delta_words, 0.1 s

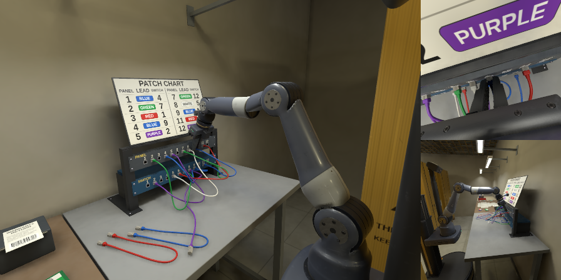R -79 252 970, -33 88 34, 69 -2 72, 10. Base. Camera 1298, -1 22 97, 100 3 0

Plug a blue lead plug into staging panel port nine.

R left 2 down 1 away 2 tipaway 0 open 15 B500500500
